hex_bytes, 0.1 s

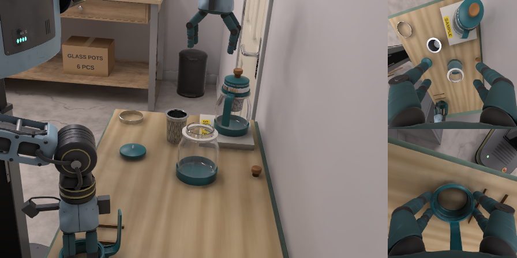R -164 582 602, 0 100 0, -24 0 97, 73, tips 18 -44 131, 19 45 131, -19 46 131, -19 -46 131. L 69 301 1061, 0 100 0, 96 0 -28, 85, tips 19 50 131, 19 -50 131, -19 -50 131, -19 51 131. Base. Camera 1474, 3 46 89, 100 -7 0

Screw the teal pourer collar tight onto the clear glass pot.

8008008008008008008068007A480180086280180085E8018008198018008008008008008003CF800800800800800800800800800800800800800800800
